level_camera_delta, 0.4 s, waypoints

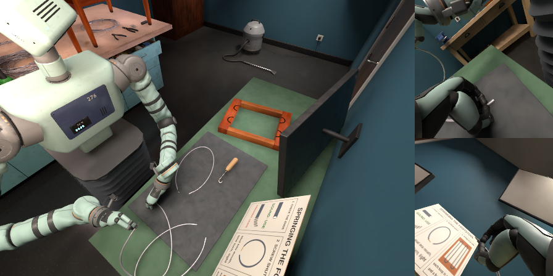R -214 655 188, 84 44 -32, 39 -90 -19, 0, tips 15 32 91, 16 43 92, 5 36 59. L -221 829 343, -11 99 5, 44 0 90, 0, tips 15 -31 90, 16 -44 91, 6 -37 62. Base. Camera 834, 1 76 66, 100 -1 0

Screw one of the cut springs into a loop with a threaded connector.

R500500500500500500501t501506496i501496498m500500500 L500497500500500500500t501497498i501504499m500500499 B500500500
